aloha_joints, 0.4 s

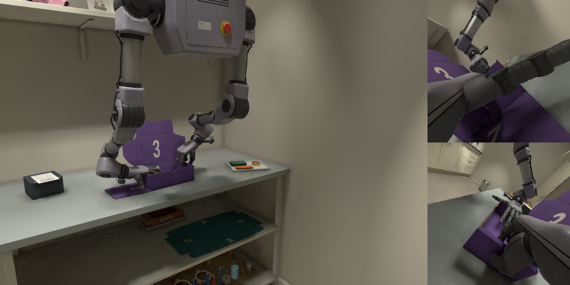R joints -11 -8 90 36 -83 -101, 274 -87 48, 1 12 -99, -6 99 12, 1, tips 15 33 123, 21 53 122, 5 45 59, -12 43 56, -28 41 51. L joints -3 5 61 75 -76 -124, 267 101 -5, 9 -47 -88, 1 88 -47, 96, tips 122 -1 32, 28 -127 113, 5 -132 118, -18 -127 112, -45 -123 84. Torso joints 678. Base. Camera -894 579 461, 79 -57 -21, -58 -81 0
[-0.055, 0.084, 1.067, 1.309, -1.333, -2.166, 1.00, 0.122, -0.001, 0.032, 0.028, -0.127, 0.113, 0.005, -0.132, 0.118, -0.018, -0.127, 0.112, -0.045, -0.123, 0.084, -0.200, -0.147, 1.573, 0.629, -1.453, -1.762, 0.01, 0.015, 0.033, 0.123, 0.021, 0.053, 0.122, 0.005, 0.045, 0.059, -0.012, 0.043, 0.056, -0.028, 0.041, 0.051, 0.678, 0.000, 0.000, 0.000]

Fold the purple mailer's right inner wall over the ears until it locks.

[-0.040, 0.087, 1.014, 1.325, -1.333, -2.196, 1.00, 0.122, -0.001, 0.032, 0.028, -0.127, 0.113, 0.005, -0.132, 0.118, -0.018, -0.127, 0.113, -0.045, -0.124, 0.083, -0.207, -0.137, 1.596, 0.654, -1.479, -1.744, 0.02, 0.015, 0.032, 0.123, 0.021, 0.054, 0.122, 0.005, 0.045, 0.060, -0.012, 0.043, 0.056, -0.028, 0.040, 0.051, 0.677, 0.000, 0.000, 0.000]
